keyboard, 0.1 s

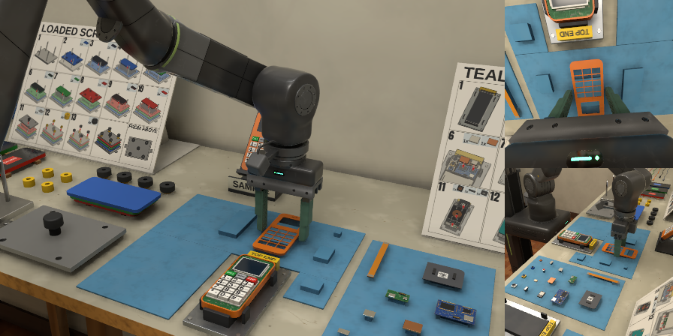R 54 435 755, 0 100 0, -90 0 44, 63. Camera 454, 0 40 92, 100 -1 0

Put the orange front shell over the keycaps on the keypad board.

> x10
